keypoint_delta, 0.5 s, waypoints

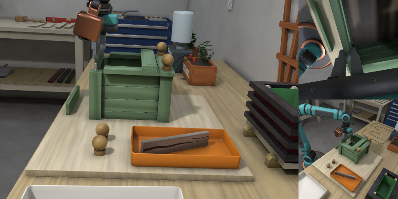R -143 198 957, 0 100 0, 100 0 4, 11. Camera 396, 2 33 94, 100 -6 0

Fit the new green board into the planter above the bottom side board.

R500518500511499500489499499
